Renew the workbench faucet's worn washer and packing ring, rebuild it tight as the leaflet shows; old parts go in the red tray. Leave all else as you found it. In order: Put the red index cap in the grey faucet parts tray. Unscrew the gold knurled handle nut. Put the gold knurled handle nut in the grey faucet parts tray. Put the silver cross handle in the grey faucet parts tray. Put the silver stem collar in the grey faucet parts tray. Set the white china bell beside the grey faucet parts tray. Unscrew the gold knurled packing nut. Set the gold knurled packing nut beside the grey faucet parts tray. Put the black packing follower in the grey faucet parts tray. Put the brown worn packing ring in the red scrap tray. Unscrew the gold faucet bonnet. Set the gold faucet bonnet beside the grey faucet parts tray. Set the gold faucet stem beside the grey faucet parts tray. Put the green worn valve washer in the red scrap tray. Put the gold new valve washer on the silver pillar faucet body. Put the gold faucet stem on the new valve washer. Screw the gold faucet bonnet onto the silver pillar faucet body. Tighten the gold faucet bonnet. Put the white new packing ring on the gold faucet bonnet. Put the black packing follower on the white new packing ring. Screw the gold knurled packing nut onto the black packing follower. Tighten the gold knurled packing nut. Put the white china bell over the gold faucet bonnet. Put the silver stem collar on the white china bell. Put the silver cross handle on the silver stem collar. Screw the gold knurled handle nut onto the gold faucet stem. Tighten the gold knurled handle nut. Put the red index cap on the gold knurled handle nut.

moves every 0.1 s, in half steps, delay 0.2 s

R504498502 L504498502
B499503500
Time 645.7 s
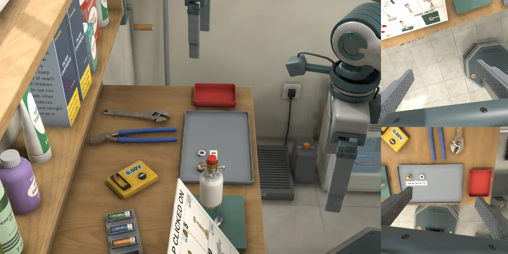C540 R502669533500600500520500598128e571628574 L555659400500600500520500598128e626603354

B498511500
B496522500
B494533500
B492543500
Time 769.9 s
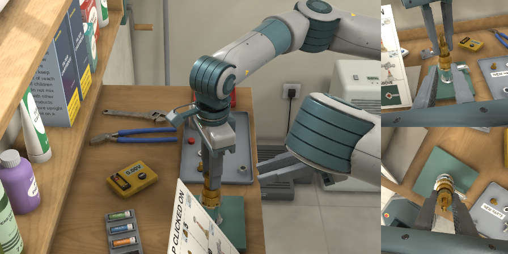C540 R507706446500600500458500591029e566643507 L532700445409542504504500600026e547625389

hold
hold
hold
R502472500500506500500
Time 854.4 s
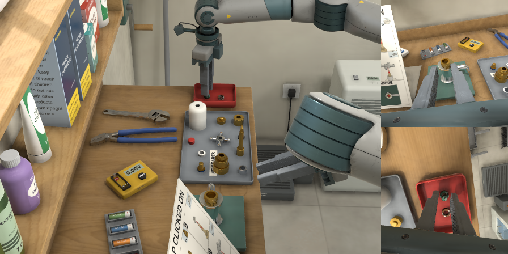C540 R508734574500600500538500593024e593660564 L532700445409542504504500600026e547625389

R496436379500484500500
R493456359500482498500
R492470349500480500500
R490484345500480500500
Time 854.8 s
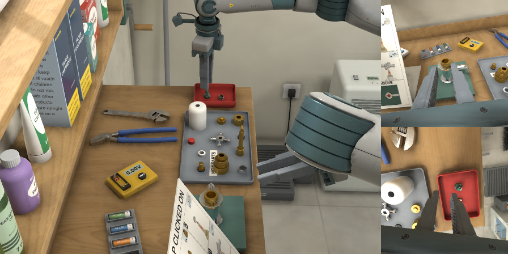C540 R507721562499600500533500594024e593652563 L532700445409542504504500600026e547625389

R492492345500480500500
R493500343498480500500
R493506343498480500500
R491512343498480500500e447502430
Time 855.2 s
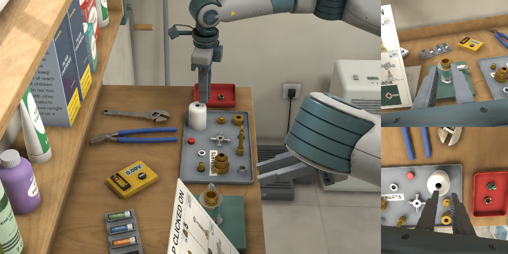C540 R505718538500600501522499597024e589650558 L532700445409542504504500600026e547625389

R490516345500480500500
R492522349500482500500
R493526357500484500500
R495530383
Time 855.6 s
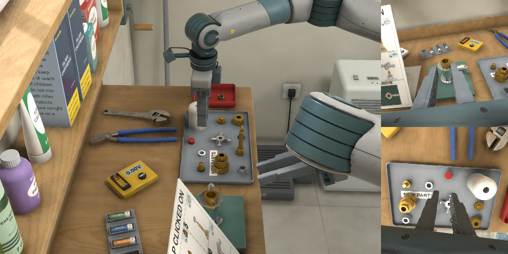C540 R503720514500600500512500599024e581650548 L532700445409542504504500600026e547625389

R497528411
R498520446
hold
hold
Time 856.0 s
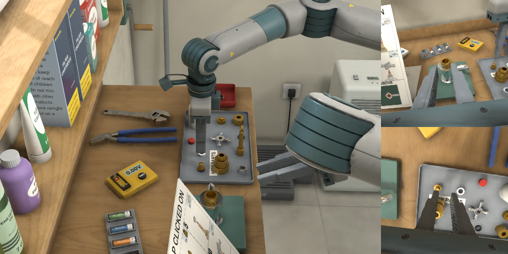C540 R502725494500600501505499600024e575652538 L532700444409542504504500600026e547625389

hold
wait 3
R502498500
R502498502
hold
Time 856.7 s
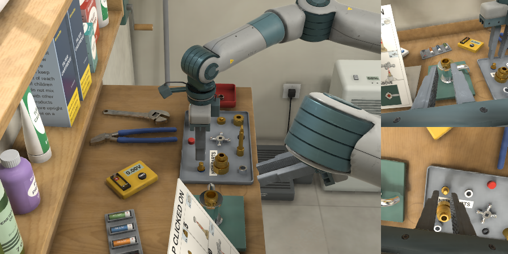C540 R501726491500600500505500600024e574653536 L532700445409542504504500600026e547625389

hold
hold
hold
R504518500
R504538500
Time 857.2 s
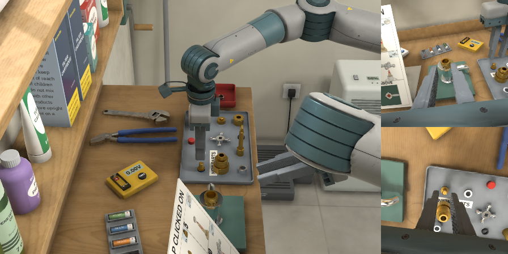C540 R501726491500600500505500600024e574653536 L532700445409542504504500600026e547625389

R504554500
R502556500
R502542500
R502526498
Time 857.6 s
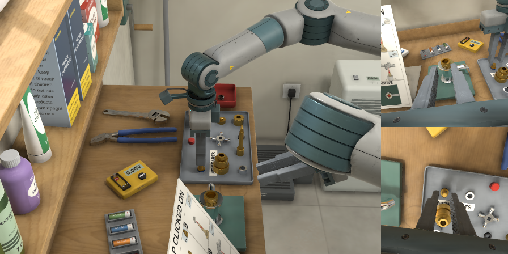C540 R502732491500600500505500600024e574655536 L532700445409542504504500600026e547625389

R502512498
hold
hold
R502498498500500500476
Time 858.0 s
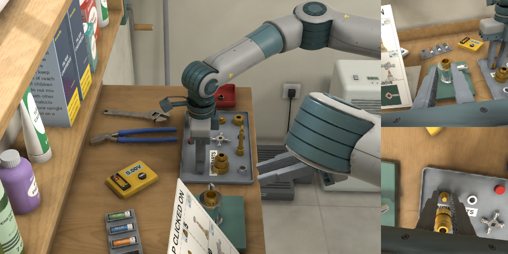C540 R502737491500600500505500600024e574659536 L532700445409542504504500600026e547625389

hold
hold
hold
hold
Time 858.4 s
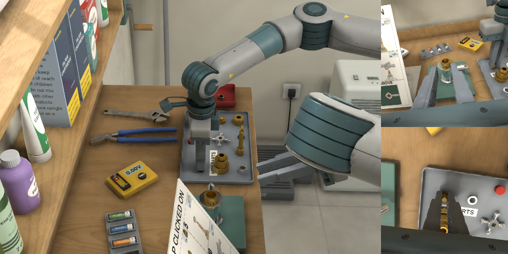C540 R502737491500600500505500600011e574659536 L532700445409542504504500600026e547625389

hold
R502472500
R502446498
R503410488
R506390474
R508382450
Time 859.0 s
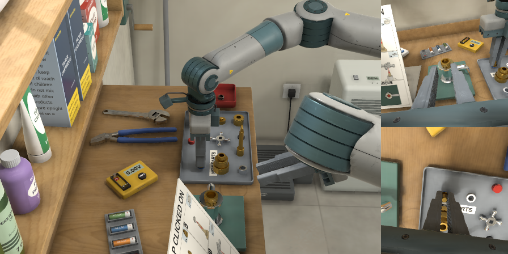C540 R502732491500600500505500600011e574657536 L532700445409542504504500600026e547625389

R510386427e486436449
R512406401
R513426383
R517454369
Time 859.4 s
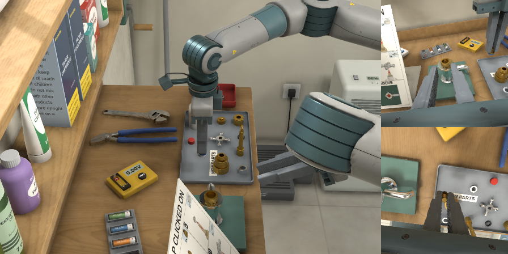C540 R502715483500600500505500600011e573648533 L532700445409542504504500600026e547625389

R517474363
R517496363
R516510373
R514522399
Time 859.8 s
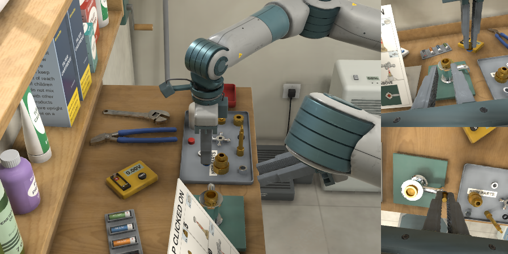C540 R504707463500600500505500600011e569642520 L532700444409542504504500600026e547625389

R510526429
R507520458
hold
hold
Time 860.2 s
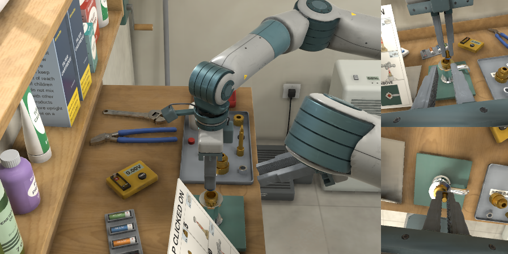C540 R506711447500600500505500600011e566643509 L532700444409542504504500600026e547625389

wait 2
R502500500
hold
R502504500
R502506500
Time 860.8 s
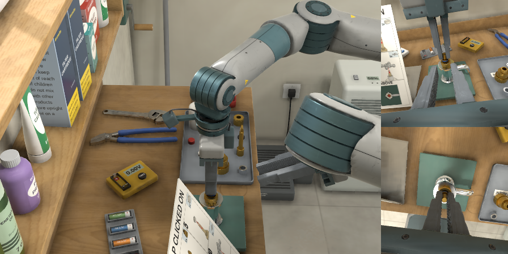C540 R506712446500600500505500600011e566644507 L532700444409542504504500600026e547625389

R504510500
R504512500
R502512500
R502514500
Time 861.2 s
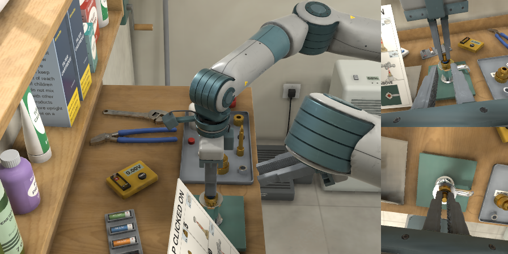C540 R506713446500600500505500600011e566645507 L532700444409542504504500600026e547625389

R502510500
hold
hold
hold
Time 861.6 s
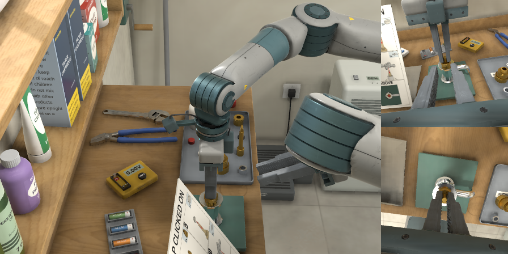C540 R506715446500600500505500600011e566646507 L532700444409542504504500600026e547625389

hold
R502500500500500500514
hold
hold
hold
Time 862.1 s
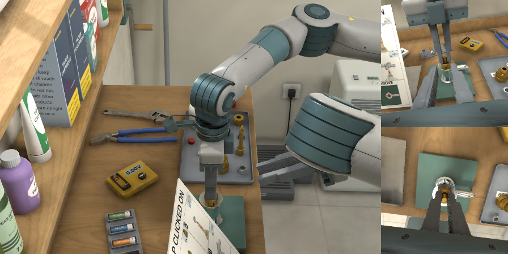C540 R506716446500600500505500600025e565646507 L532700444409542504504500600026e547625389

R504494500
R504476500
R504458504
R510450521
R519454542
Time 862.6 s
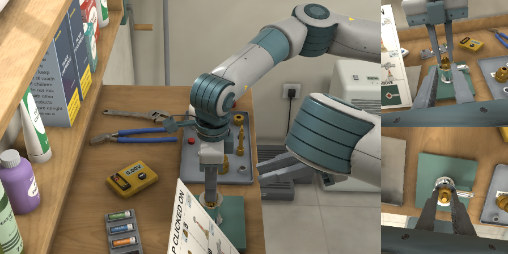C540 R506715446500600500505500600025e566646507 L532700444409542504504500600026e547625389

R530466575e520476572
R538480601
R545492620
R550500628
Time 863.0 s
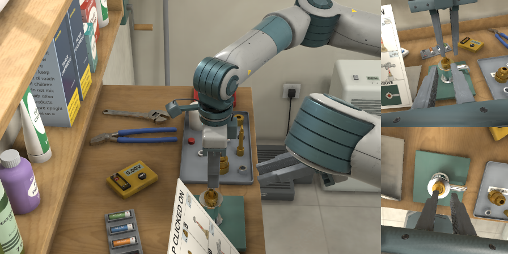C540 R508708451500600500505500600025e567642513 L532700444409542504504500600026e547625389

R552506631
R552510633
R552512633
R552514631e564510607
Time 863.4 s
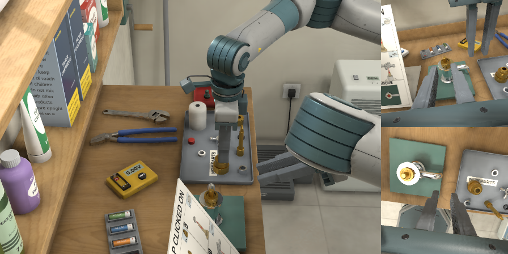C540 R515708471499600500505500600025e574640533 L532700445409542504504500600026e547625389

R550516626
R547516618
R538514597
R530512573
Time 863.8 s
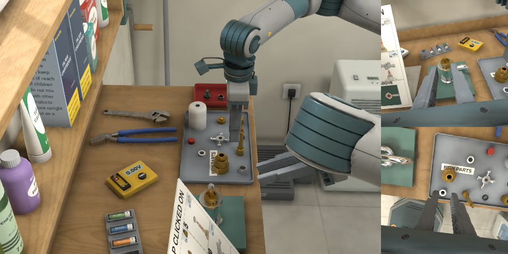C540 R523710492499600500505500600025e585642551 L532700445409542504504500600026e547624389

R519506544
hold
hold
hold
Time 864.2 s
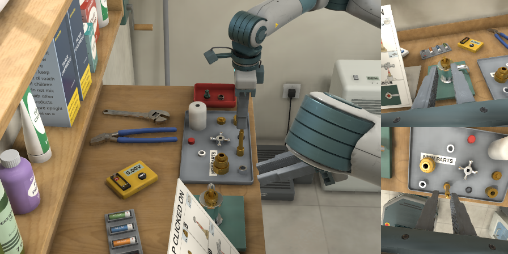C540 R528712505500600500504500600025e593644561 L532700445409542504504500600026e547625389

hold
R502516500
R502536500
R504566498
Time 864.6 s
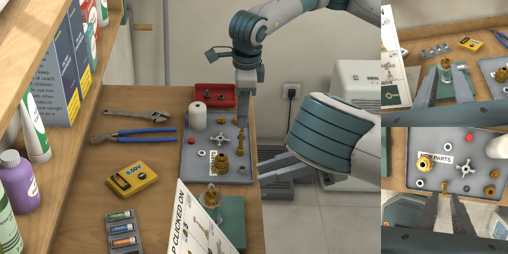C540 R528713507500600500505500600025e593644562 L532700445409542504504500600026e547625389

R502582498e492542499
R502584498e490542497
R502570496e492536497
R502548496
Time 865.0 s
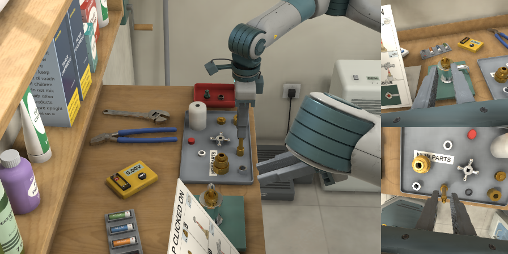C540 R528723507500600500505500600025e593649562 L532700445409542504504500600026e547625389

R502528498
R502512498
hold
hold
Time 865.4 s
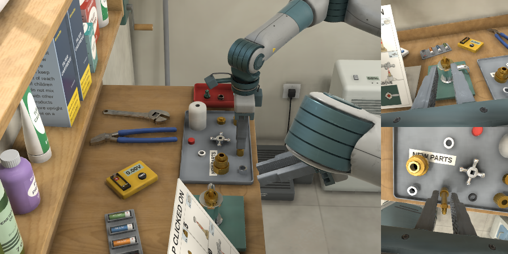C540 R529731507500600500505500600025e592653562 L532700445409542504504500600026e547625389

R502498498500500500476
hold
hold
hold
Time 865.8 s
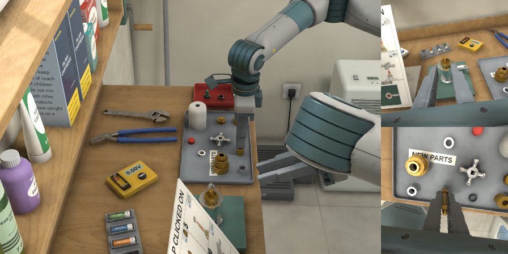C540 R529731507500600500505500600011e592653563 L532700445409542504504500600026e547625389

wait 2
R500472496
R499446490
R490418469
R482404444
R473404416500498500500
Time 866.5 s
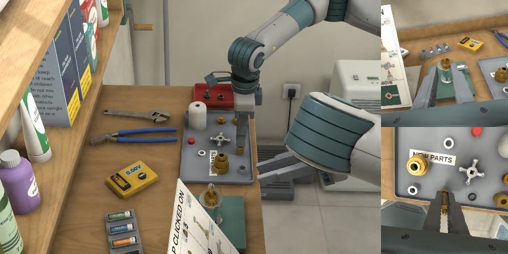C540 R528728507500600500505500600011e592652562 L532700445409542504504500600026e547625389

R464410395e441452413
R461422381e436454399
R458432372500498500500
R456440368
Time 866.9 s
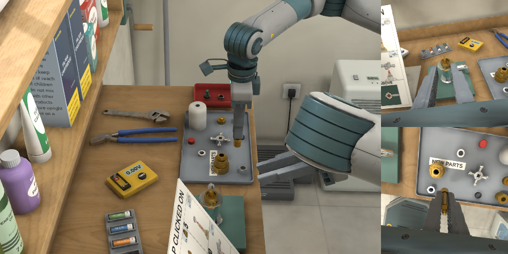C540 R524714496500600500504500600011e586645554 L532700445409542504504500600026e547625389

R455448366
R455456362500498502500
R455462362
R457474366500498502500
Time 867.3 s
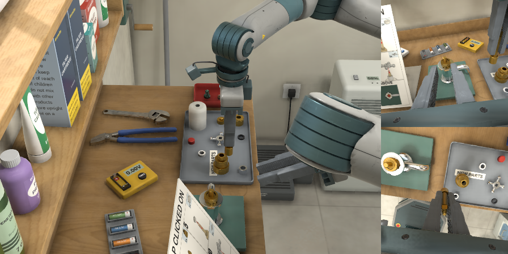C540 R517704476501600500503500600011e577639536 L532700445409542504504500600026e547625389

R460486376500498502500
R468504403
R479518434
R489518465
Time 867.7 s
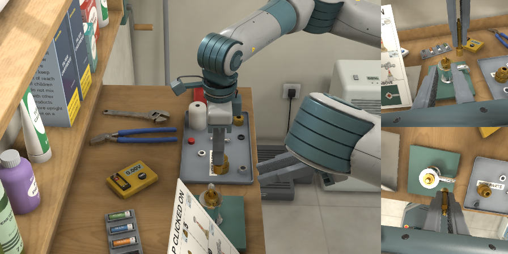C540 R510700454501600500502500600011e569637515 L532700444409542504504500600026e547625389

hold
hold
hold
hold
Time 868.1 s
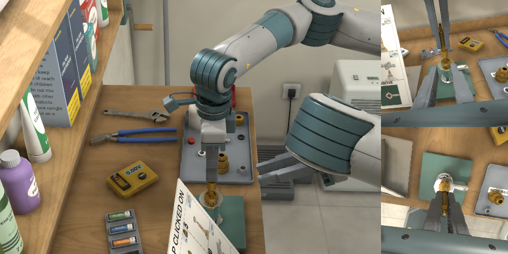C540 R507702446500600500502500600011e567639507 L532700444409542504504500600026e547625389

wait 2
R502500498
R502504498
R502508498
R502510500
R504510500
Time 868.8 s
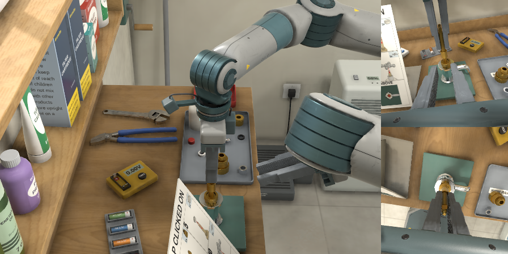C540 R506703446500600500502500600011e567639506 L532700444409542504504500600026e547625389

R504510500
R504510500
R502510500
R502510500
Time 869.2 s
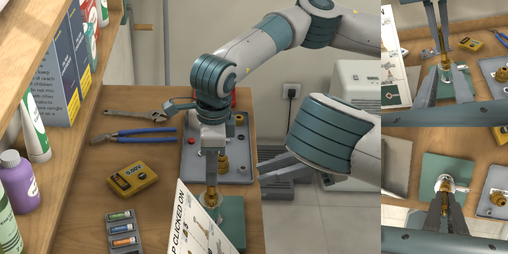C540 R507705446500600500502500600011e566641507 L532700444409542504504500600026e547625389

R502510500
R502510500
hold
hold
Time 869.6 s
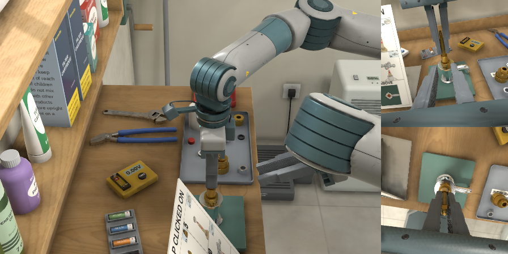C540 R507707446500600500502500600011e566642507 L532700444409542504504500600026e547625389

hold
R502498500
hold
hold
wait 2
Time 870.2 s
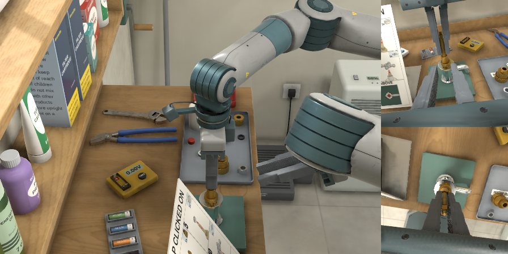C540 R506707446500600500502500600011e566642507 L532700444409542504504500600026e547625389

hold
R502494500
R502492502
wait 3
R504496500
hold
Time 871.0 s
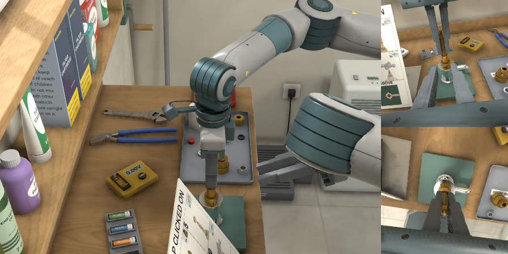C540 R506707446500600500502500600011e566642507 L532700444409542504504500600026e547625389

hold
hold
R502498500
R502500500
R502504500
R502508500
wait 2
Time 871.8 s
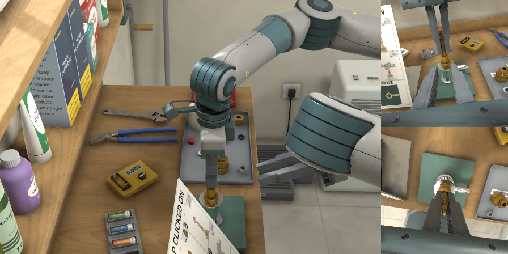C540 R506707446500600500502500600011e566642507 L532700444409542504504500600026e547625389

hold
hold
R504500500500500500515
hold
hold
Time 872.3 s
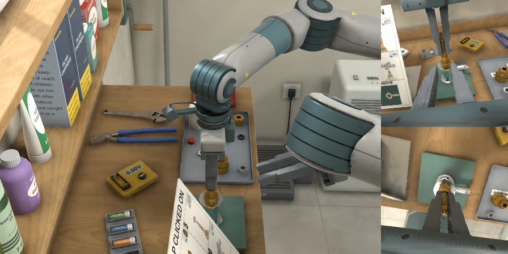C540 R506708446500600500502500600011e566642507 L532700444409542504504500600026e547625389

hold
R502484500
R502458498
R502424498
R502394500
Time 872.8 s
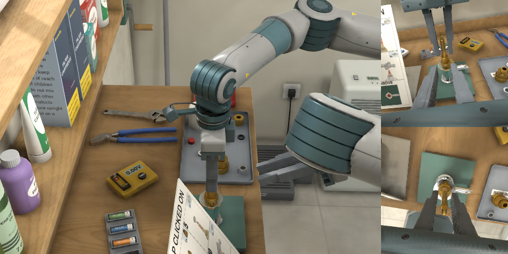C540 R507708446500600500502500600026e566642507 L532700444409542504504500600026e547625389

R506382506
R507386517
R511414541
R514452569
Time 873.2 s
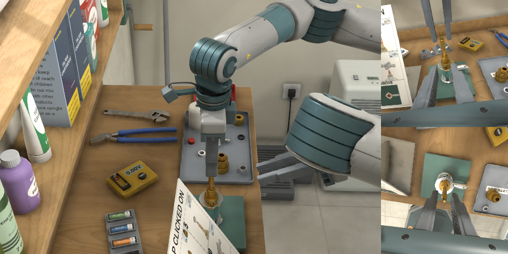C540 R506694446500600500502500600026e568635505 L532700444409542504504500600026e547625389

R520494598500502500528
R523532616
R524562622
R524584620e527546613
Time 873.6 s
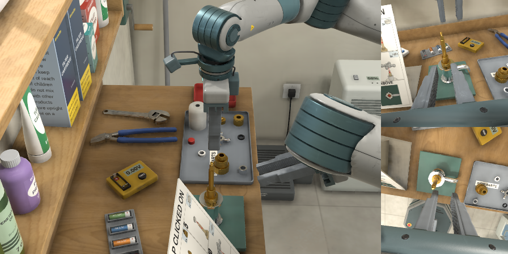C540 R508684455500600500502500600028e570630512 L532700444409542504504500600026e547625389

R525598614502502498500
R523606608
R522614598500504500500
R519618586
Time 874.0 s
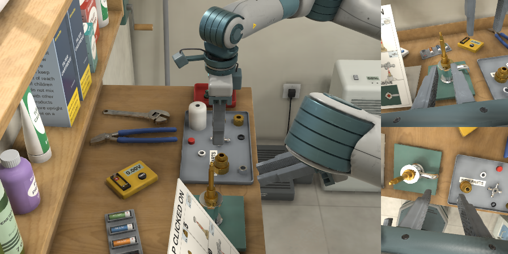C540 R511696474500600500503500600054e575636531 L532700445409542504504500600026e547625389

R515612567500502500500
R511594543
R508566523
R505538510
